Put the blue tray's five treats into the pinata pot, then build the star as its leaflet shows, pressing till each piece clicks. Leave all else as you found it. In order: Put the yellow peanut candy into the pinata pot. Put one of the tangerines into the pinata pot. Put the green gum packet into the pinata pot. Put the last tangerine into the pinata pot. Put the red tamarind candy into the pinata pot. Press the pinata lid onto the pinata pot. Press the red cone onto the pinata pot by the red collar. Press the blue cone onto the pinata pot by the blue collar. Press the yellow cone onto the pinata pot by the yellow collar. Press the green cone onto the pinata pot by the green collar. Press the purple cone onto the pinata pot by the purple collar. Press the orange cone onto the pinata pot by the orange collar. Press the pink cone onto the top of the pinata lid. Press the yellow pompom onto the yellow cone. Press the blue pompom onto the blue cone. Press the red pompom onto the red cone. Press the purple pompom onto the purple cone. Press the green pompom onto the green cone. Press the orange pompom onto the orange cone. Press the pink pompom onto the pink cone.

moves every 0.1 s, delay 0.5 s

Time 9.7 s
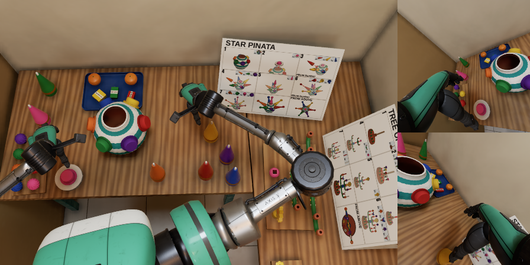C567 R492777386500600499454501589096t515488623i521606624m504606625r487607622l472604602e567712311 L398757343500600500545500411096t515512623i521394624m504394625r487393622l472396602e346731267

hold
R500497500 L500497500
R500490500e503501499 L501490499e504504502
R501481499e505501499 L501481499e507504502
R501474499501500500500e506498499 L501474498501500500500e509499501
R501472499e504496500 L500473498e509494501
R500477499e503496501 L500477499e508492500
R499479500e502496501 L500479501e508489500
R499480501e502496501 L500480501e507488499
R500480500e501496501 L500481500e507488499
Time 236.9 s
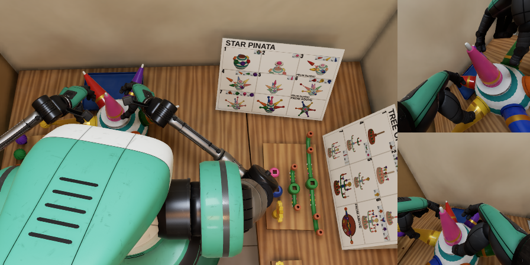C567 R439765384433574497496500600074t515503625i524591625m506591625r490540566l478539559e541754314 L407773383500600500477500403070t515496624i524411626m506410625r490460566l478461559e341723298

R500499499
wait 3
R494506500
R487513499
R481519498
R479520498t500502500i500497500m500497500
R482518499t500504500i500494500m500495500
R487514499m500495500
R493507499t500504500i500494500m500495500
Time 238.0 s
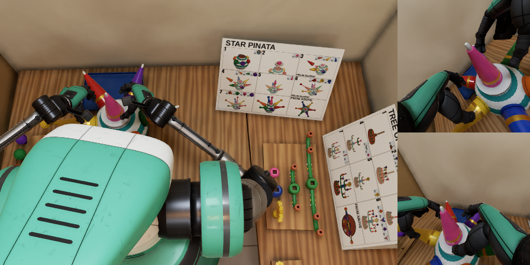C567 R438766383433574497496500600074t515503625i524591625m506591625r490540566l478539559e540755314 L407773383500600500477500403070t515496624i524411626m506410625r490460566l478461559e341723298

Rt500504500i500494500m500495500
Rt500504500i500495500m500495500
Rt500504500i500495500m500495500
Rt500504500i499500500m500501500
Rt500504500m500501500
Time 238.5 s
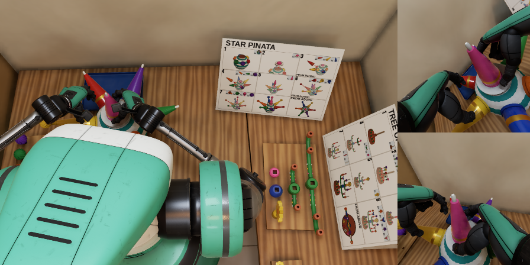C567 R429775383433574497496501600065t515506625i524585625m506586625r490540566l478539559e533757313 L407773383500600500477500403070t515496624i524411626m506410625r490460566l478461559e341723298

Rt500504500 L500499499
Rt500504500
Rt500504500
Rt500504500
Ri500497500m500497500
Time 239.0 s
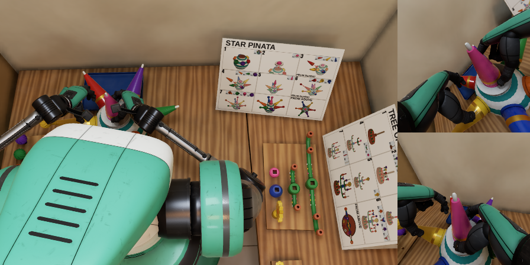C567 R429775383433574497496500600055t515512625i524581625m506583625r490540566l478539559e532758313 L407773383500600500477500403070t515496624i524411626m506410625r490460566l478461559e341723298

Rt501514498i500492500m500492499r500500498l501500498
Rt502523495i499488499m500488498r500500497
Rt502525494i499487498m500487497l501500497
R500499501t502526494i499486498m500486497r500500497
R500499501500498500500r500500497l500500498
R500499501500496500500r500500497l500500498
R500499502500492500500r500500497l500501498
R500499502500488500500
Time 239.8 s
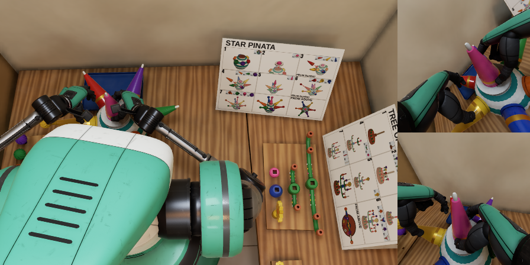C567 R429775383433574497496500600049t515517624i524580626m506582625r490540564l479539557e532758313 L407773383500600500477500403070t515496624i524411626m506410625r490460566l478461559e341723298

R500499502500484500500t501527493r500501497l500501498
R500499502500482500500
R500499503500481500500
R500499502499480500500t499527493r499501499l500501499
R500499502499480500500
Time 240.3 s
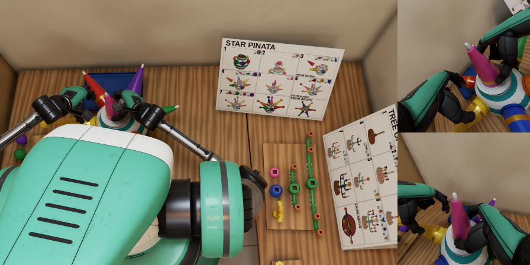C567 R429775383434574492489500599048t516517625i524579625m506580625r491540559l479540554e533756315 L407773383500600500477500403070t515496624i524411626m506410625r490460566l478461559e341723298

R500499502499480500500e502481525
R500499503499480500500m500488498r500502499l500500499
R500499503500480500500
R499499502500481500500
R499499501499484499500
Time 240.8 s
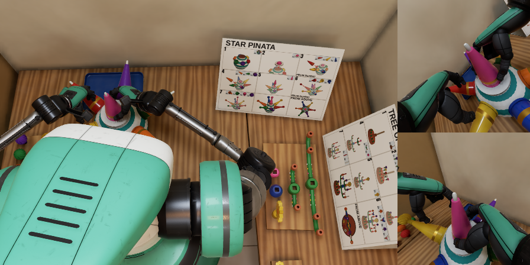C567 R429775383439574472459500591048t517517625i524579625m506580625r490541557l478541552e538749325 L407773383500600500477500403070t515496624i524411626m506410625r490460566l478461559e341723298

R499499500499488499500
R500499500500492500500
R500499499500499500500
R501499499500504500500t499527493
R501499499500504500500
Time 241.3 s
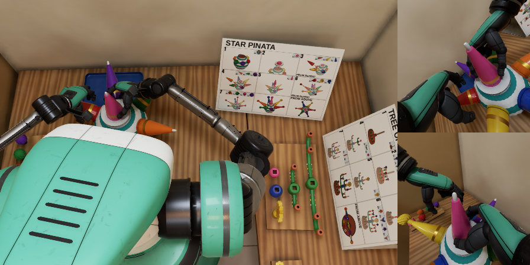C567 R429775384451574454432500573048t517517625i524579625m506581625r490543556l478542551e536742335 L407773383500600500477500403070t515496624i524411626m506410625r490460566l478461559e341723298

hold
hold
hold
hold
L497500497499496501500i500501500m500501500
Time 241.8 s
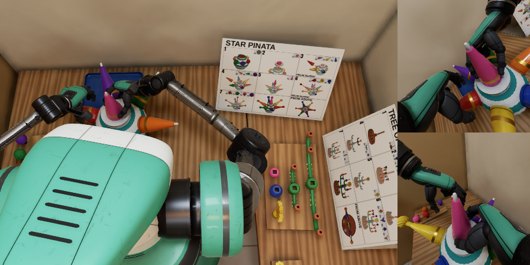C567 R429775384453574452429500570048t515517625i524579625m506581626r490543556l478542551e534741337 L407773383500600500477500403070t515496624i524411626m506410625r490460566l478461559e341723298

L493500493499492502500t500498500i500502500m500502500e498495499
L489499490498488503500t500495500i500501500
L486498488497486505500t500489500i500503500m500504500r500500498l501500498
L484499486497484506500t500499500i500499500m500501500r500500501l501500500
L483500485497483506500t500493500i500505500m500505500r500500499l500500499
L482501484496482506500t500502500i500502500m500502500r500500501l500500501
L481502484496481506500t500497500i500501500
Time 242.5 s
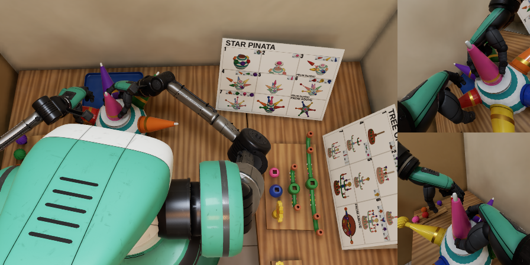C567 R429775384453574453429500570048t515517625i524579625m506581626r490543556l478542551e535741336 L406773381498600499482499402069t515495624i524411626m506411625r490460566l478461559e341722298

L480504484496481507500t500502500i500502500m500501500
L480506485496482507500t501500500m500502500
L479508485496482506500t500498500i500501500
L478510485496482506500t500492500i500503500m500504500r500500498l500500499
L477512484496482506500t500499500i500501500m500501500r499500500l500501500
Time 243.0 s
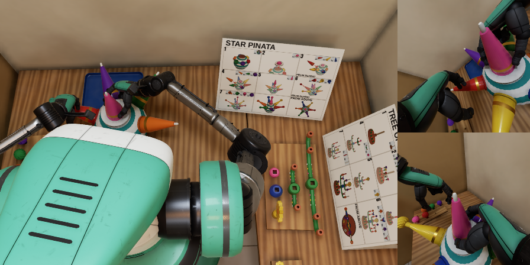C567 R429775384453574453429500570048t515517625i524579625m506581626r490543556l478542551e535741336 L397773374491599493511494401056t515487624i524415626m506416625r490460565l479461559e340721296

L477514484496482507500t500495500i500504500m500503500r500500499l500500499
L476516485496482507500t500503500i500502500m500501500r500500501l500500501
L476517485497482506500
L474519485497482506500
R500499500500500500500 L473521484496482506500t500501500
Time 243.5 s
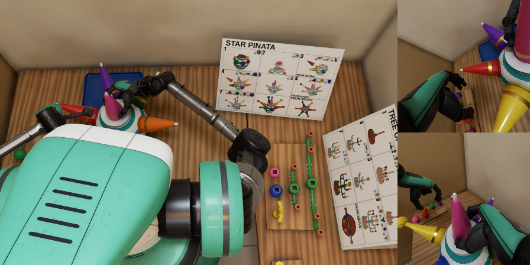C567 R429775384453574453429500570048t515517625i524579625m506581626r490543556l478542551e535741336 L386776366485597482543491410052t515485624i524417626m506419625r490460565l479461559e340722295

L473523484496482506500
L472524484497481506500
L472525485497482506500
L472525485497483506500
L476522487497485505500
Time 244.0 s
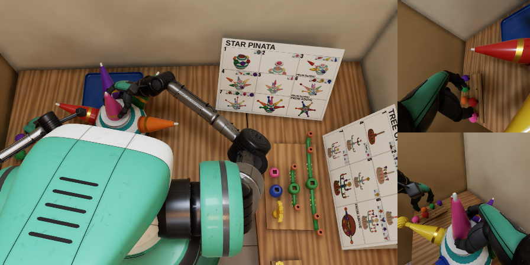C567 R429775384453574453429500570048t515517625i524580625m506581626r490543556l478542551e535741336 L373784358482594471570492429050t515486624i524420626m506421625r490460566l478461560e340723293

L480518489497487504500
L486513493498491503500
Rt502527493 L490509495499494503500
L495504497
hold
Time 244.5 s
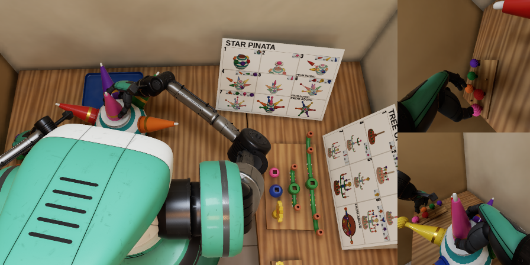C567 R429775384453574453429500571048t514517625i524579625m506581626r490543556l478542551e535741336 L359797350484590460589496455050t515486624i524420626m506421625r490460566l478461560e342727291

L500500500500500500500
hold
hold
hold
R501502500 L501508502e502502503
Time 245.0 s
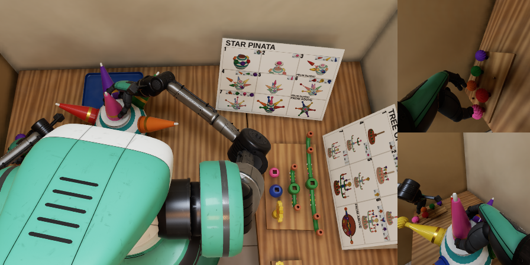C567 R429775384453574453429500571048t515517625i524579625m506581626r490543556l478542551e535741336 L352803346486588455595500469050t515486624i524420626m506421625r490460566l478461560e343729291

R501505500 L502517503
R500505500 L502525503
L501527502t500497500i500503500m500503500
L500523501t500495500i500505500m500505500
L500516501t500495500i500505500m500505500
L500508500t500496500i500506500m500505500
Lt500496500i500506500m500505500
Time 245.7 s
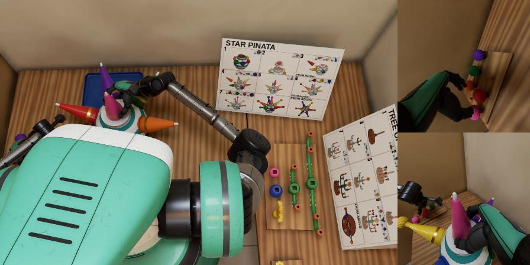C567 R429775384452574453429499571048t515517624i524579625m506581626r490543556l478542551e535741336 L353807347486588455595500469050t515486624i524420626m506421625r490460566l478461560e344731292

L499500500t500496500i500506500m500505500
Lt500496500i500506500m500505500
Lt500501500i500506500m500505500
Lt500491498i499504498m500504498r500500499l501500499
Lt501480495i499508497m500507497r500500497l501500497
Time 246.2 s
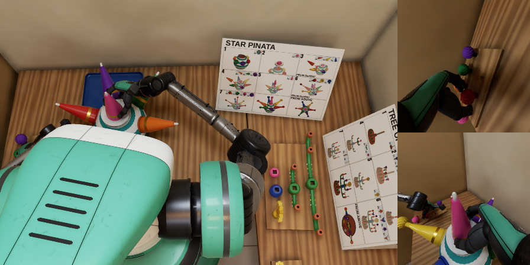C567 R429775384452574453429499570048t516517624i524579625m507581625r490543556l478542551e534742336 L353816347486588455595500469039t515481624i524426626m506426625r490460566l478461560e348736293

Lt502472492i499511497m500509496
Li499511497m500510496r500500497l501500497
Li498513497m500512496r500500497l501500497
Lr500500497
Lr500500497l500500498
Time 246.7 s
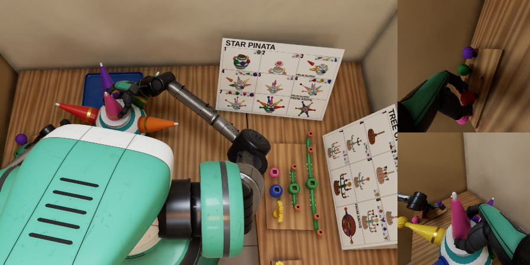C567 R429775384452574453429499570048t516517624i524579625m507581625r490543556l478542551e534742336 L353816347486588455595500469032t515479625i524433626m506432625r490460566l479461560e348736293

hold
Li498513496r500499497l500499498
hold
L499500501
Lr499499499l500499499
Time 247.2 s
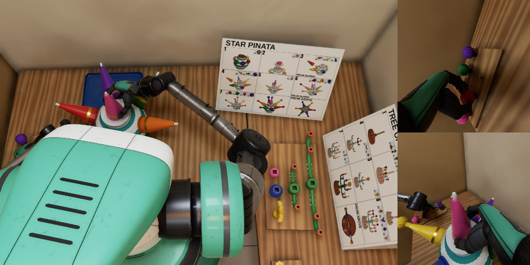C567 R429775384452574453429499570048t516517624i524579625m507581625r490543556l478542551e534742336 L353816347486588455595500469029t515476624i524433626m507432625r490460561l479461555e348736293

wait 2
L500488502t503471490i498515495m499514494r500499499l500499499
L500476506500501498500t504470490m499515494
L499468516501502493500r500498499
L499468525500503487500i498515495
L499469533500504484500
L499472537500505482500
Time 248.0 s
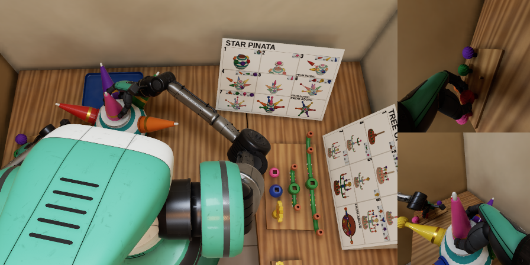C567 R429775384452574453429499570048t516517624i524579625m507581625r490543556l478542551e534742336 L353816347486588455595500469028t515476624i524433625m507432625r490459557l479459552e348736293

L499475537501506481500
L498476536501506481500
L498478533501505481500
L499480530501505481500
L499483527501505481500e502497515
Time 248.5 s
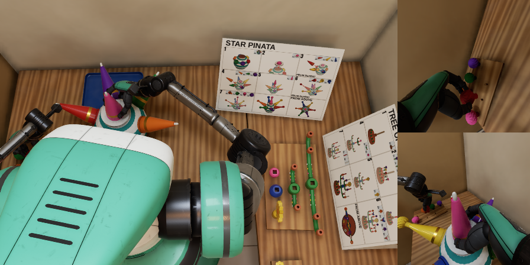C567 R429775384452574453429499570048t516517624i524579625m507581625r490543556l478542551e534742336 L353802356497590456593486465028t516476624i524433625m506432625r490457556l478458551e344729294

L498484525501506481500
L498485524501506481500
Rt500527494m500487497 L498486523501505481500
L498486523500505482500
L499486523501505482500
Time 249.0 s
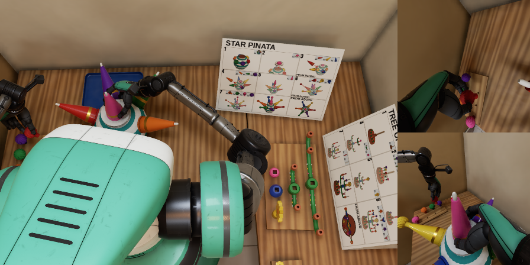C567 R429775384452574453429499570048t516517624i524579625m507581625r490543556l478542551e534742336 L354790373522587456579457457028t516476624i524433625m506432625r490457556l478458551e344727301

L499486523501505482500
L499488522501505482500
L503490520501505483500
L507493516501504485500
L513499509500503491500
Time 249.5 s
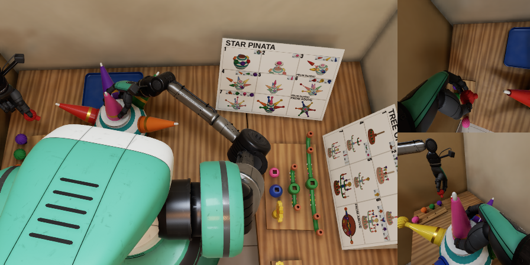C567 R429775384452574453429499570048t516517624i524579625m507581625r490543556l478542551e534742336 L354782385545576453557435450028t516476624i524433625m506432625r490457556l478458551e348727310

L516504503500501496500
L512505499
hold
hold
Lt502469489
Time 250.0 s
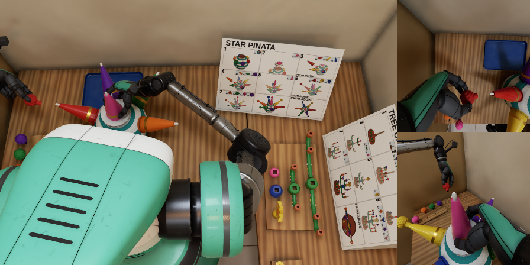C567 R429775384452574453429499570048t516517625i524579625m507581625r490543556l478542551e534742336 L356776396562559449529422445028t516476624i524433625m506432625r490457556l478458551e355724325

hold
hold
L505504502499501496500
L511507503498502493500
L514508503498502494500
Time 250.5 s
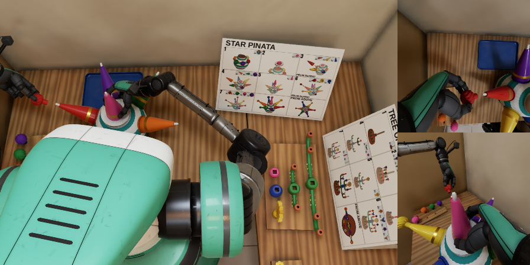C567 R429775384452574453429499570048t516517625i524579625m507581625r490543556l478542551e534742336 L360777396563557448526421445028t516476624i524433625m506432625r490457556l478458551e357726326

L512507502499501497500
L510505500
L509504499500500499500
L505503499
hold
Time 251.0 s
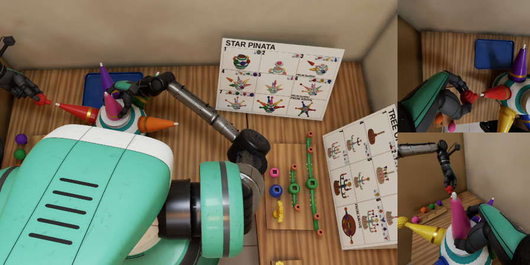C567 R429775384452574453429499570048t516517625i524579625m507581625r490543556l478542551e534742336 L363779397566552446520418446029t516476624i524433625m506432625r490457556l478458551e359725328

hold
hold
L504501500
L508503499
L509504498
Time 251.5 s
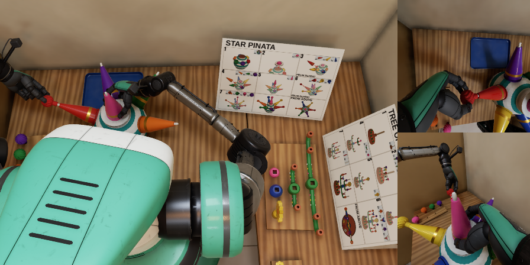C567 R429775384452574453429499570048t516517625i524579625m507581625r490543556l478542551e534742336 L367781396567551445518418446029t516476624i524433625m506432625r490457556l478458551e360727328

L508504498
L509504499
L508504499
R501504499
hold
hold
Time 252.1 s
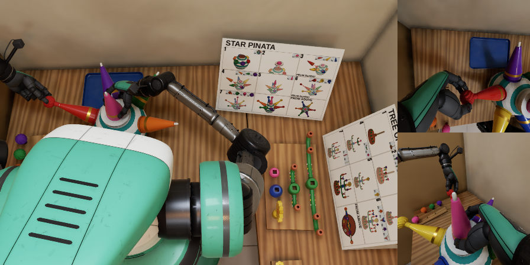C567 R428775384452574453429500570048t516516625i524579625m507580625r490543556l478542551e534742336 L369781396567551446519418446029t515476624i524433625m506432625r490457556l478458551e360728327

R501501499 L504502499
R501499499t500521496i498491499m500491498 L501501500t504476493i499510497m500510496
R501499499t500507499i499497499m500497499 L500500500t501492498i500504499m500504499
Rt500499500i501500500m501500500 L500499500t499500500i500499500m500499500
Rt500498500i501500500m500501500 Lt499501500
Rt500498500i500501500 Lt499501500i500498500m500498500
Rt500497500i500501500m500501500 Lt500501500i500498500m500498500
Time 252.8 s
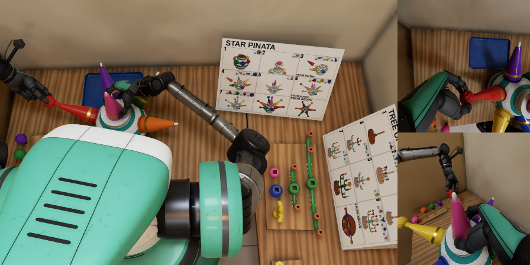C567 R429775384453574453429500570048t515516625i524579625m507580625r490543556l478542551e535742336 L369782396567551446519418446029t514477624i524434625m506433625r490457556l478458551e360729327

Rt500493500i500505500m500505500r500499501l500499501 L498499500t500504500i500494500m500494500r500501501l500501501
Rt500490500i499510500m500509500r500499502 L489495501i500494500r500501502
R500499500500501500500t500493500i499507500m499507500r500498506l501498505 L480491502499499502500t501501500i500496500m500497500r500502506l501502505
R500499500500504500500i499502500m499502500r500499504l501499504 L477491500498496507500t501500500i500497500m500498500r500501504l501501503
R500500499500508500500m499498500r500499507 L480495496497493511500t501500500m500498500r500501507l501501505
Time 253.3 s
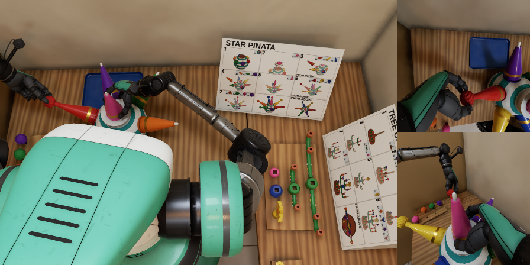C567 R429775384453574453429500570053t515514625i524582625m507583625r490543556l478542551e535742336 L369782396567551445518418446034t514480624i524432625m506430625r490457556l478458551e360728327

R500500498500513500500r500499505l500500502 L487499492496492515500i500498500r500501505l500501504
R501500498500517500500m500498500r500499503 L492501490495491516500t500501500i500498500m500498500r500501503l500501504
R501500498500519500500r500500502l500500502 L495501490495491516500r500500502l500500502
R500500498500519500500r500500501 L495502491495490516500t500502500r500500501
R499499498500519500500l500500502 L495503491495490517500i500499500
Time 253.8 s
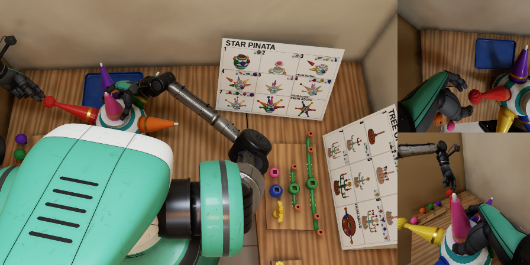C567 R429775384451574454432500573070t515505625i524590625m506591625r490541561l478540555e535742336 L362779397565554447525418448043t515483624i524425625m506424625r490459561l479460555e359725329

R499499498500517500500 L494505490495491517500m500499500e493498492
R500500499500513500500 L493506490495491516500
R500500499501510500500l501500501 L492506490495490516500t500501500i500499500
L491508490495490516500
R500500500500502500500 L489510490495490516500m500499500
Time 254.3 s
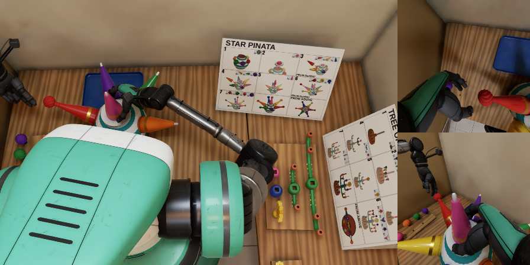C567 R429775384440574471457500590069t515505625i523589625m506589625r490540566l478540558e540745330 L357780392557567452555426461047t515484624i524423625m506422625r490460566l478461559e354727322

L489512490496490516500
L488513489496490516500
L486515488496490516500
L485516488496490516500
L484518489496490516500
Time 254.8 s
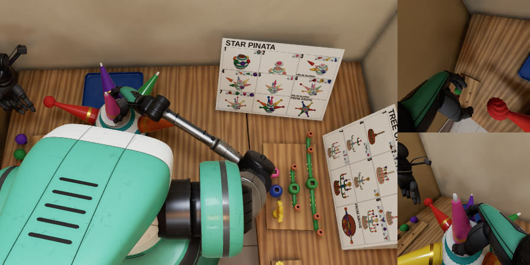C567 R428775384436575483474500597069t515505625i523589625m506589625r490540566l479539559e538750323 L353784387544578455579443479049t515485624i524421625m506421625r490460566l478461559e352727318

L483518489496489516500
L483518489496489516500
L484518489496490516500
L485517490497492514500
L488514492498493512500
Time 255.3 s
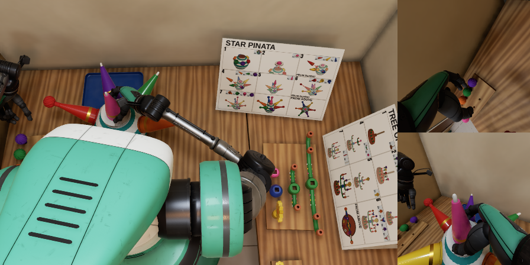C567 R428775384436574482474500597069t515505625i523589625m506589625r490540566l479539559e538750324 L345792382529585456594467498049t515485624i524421625m506420625r490460566l478461559e353729317

L491510494498495508500
L494506496499496506500
hold
hold
hold
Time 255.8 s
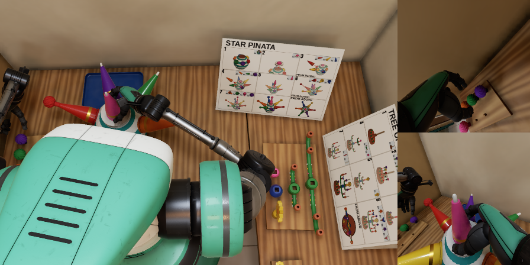C567 R428775384436574482474500597069t515505625i523589625m506589625r490540566l479539559e538750324 L336801377514588455598493516049t515485624i524421625m506420625r490460566l478461559e357732320

hold
L500500500
hold
hold
hold
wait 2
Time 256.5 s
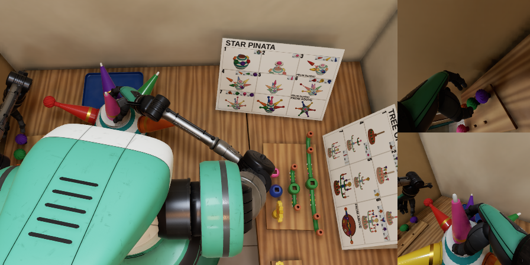C567 R428775384436574482474500597069t515505625i523589625m506589625r490540566l479539559e538750324 L334803375510588454598500521049t515485624i524421625m506420625r490460566l478461559e359733321

L501500499
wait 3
R500501499 L500508500
R501502499t500502500i500497500m500497500 L501517499
Rt500504500i500495500m500495500 L502526499
Ri500495500m500495500 L501527499t500497500i500503500m500502500
Rt500504500i500495500m500495500 L501523500t500495500i500505500m500504500
Rt500504500i500495500m500495500 L500516500t500495500m500504500
Ri500495500m500495500 L500508500500500500500t500496500i500505500m500504500
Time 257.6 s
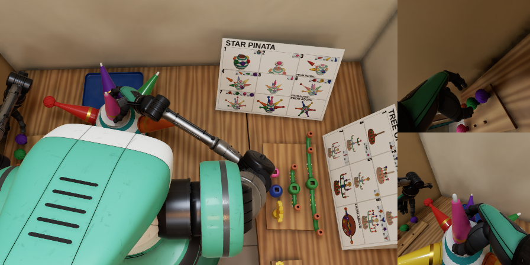C567 R428775384436574482474500597069t515505625i523589625m506589625r490540566l479539559e538750323 L334804375510588454598500521049t515485624i524421625m506420625r490460566l478461559e359733322

Rt500504500i500495500m500500499 Lt500496500i500504500m500504500
Rt500504500i500499500 L500500500t500496500i500504500m500504500
Rt500504500i500501500 Lt500496500i500504500m500504500
Rt499500500i500499500 Lt500501500i500499500m500504500
Rt500509499i500494500m500495500r500500499l500500499 Lm500504500
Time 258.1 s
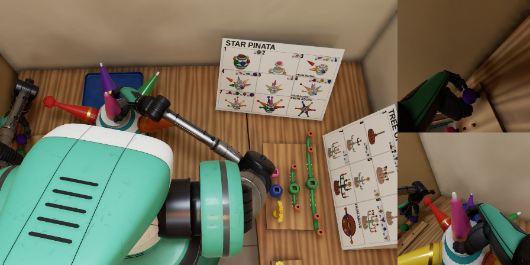C567 R429776384436574482474500597057t515510625i523582625m506582626r490540566l479539559e538750323 L334816375510588454598500521042t515481624i524425625m506424625r490460566l479461559e366736326

R500499501500498500500t501518497i499488499m500490499r500500497l500500497 Lt500498500i499501500m500499500
R500499501500495500500t502525495i499486498m500487498 Lt501488498i499506499m500503499r500500499l500500499
R500499501500492500500t502525495r500500497l501500497 Lt502478495i499511498m500508497r500500497l501500497
R500499501500489500500t502527494i499485497m500487497r500500497 Lt502474492i499513496m500513495
R499499501500484500500t500527494r500500497l501501498 Lt502476493i498513497r500500497l501499497
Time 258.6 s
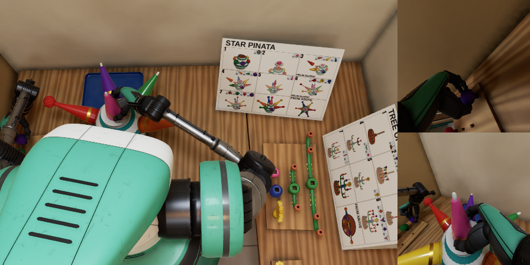C567 R429776384436574482474500597053t515514625i523581625m506582625r490540566l479539559e538750323 L334817375510588454598500521034t515478625i524429625m506430625r490460566l478461559e367736326

R499499502500481500500m500489498r500500497l500500498 Lt502476493i498514497m499513496r500500497
R500499503499480500500 Lr500500497l500500498
R500499503499480500500r500501497l500500498 Lr500500497l500500498
R499499502500480500500
R498499502500479500500 Lt502475492r500499497l500499498
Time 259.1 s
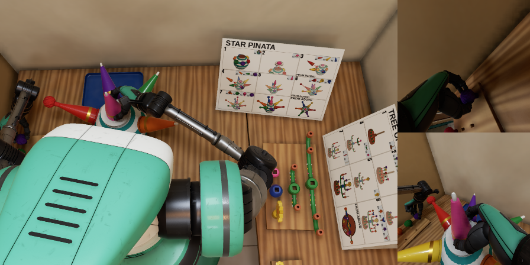C567 R429776384438574476465500594048t517515625i523578625m506579625r490540562l479540556e540748327 L334817375510588454598500521029t515475624i524430625m507431625r490460564l479461557e367736326

R498499502500479500500t498528493r499501498l500501499
R498498501500479500500
R498498501500479499500 Li498513496r499499498l500499498
R498499501500479499500t498528494r500502499l500501499
R498499501500479500500
